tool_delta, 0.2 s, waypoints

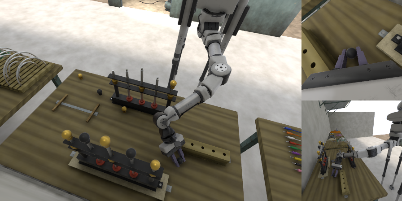R 174 712 209, 44 70 -57, -79 0 -62, 29. Base. Camera 1556, 4 78 62, 100 -5 0

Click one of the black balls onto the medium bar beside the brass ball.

R528498457500500500471 B500500500
